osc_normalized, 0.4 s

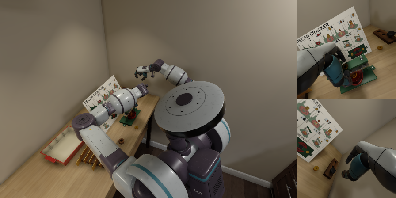R 840 -507 225, 34 -13 -93, 87 42 26, 18, tips 21 31 153, 23 85 154, 9 54 93. L 693 -251 135, 4 -12 -99, -92 -39 1, 23, tips 24 -28 133, 25 -89 136, 9 -54 93. Base. Camera -61 406 1011, 51 -59 -63, -73 -68 6

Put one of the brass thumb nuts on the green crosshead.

[0.058, 0.188, -0.418, 0.084, 0.164, -0.067, 0.62, 0.000, 0.000, 0.000, 0.000, 0.000, 0.000, 0.000, 0.000, 0.000, 0.023, 0.229, 0.231, 0.027, -0.038, -0.097, 0.62, 0.000, 0.000, 0.000, 0.000, 0.000, 0.000, 0.000, 0.000, 0.000, 0.000, 0.000, 0.000]
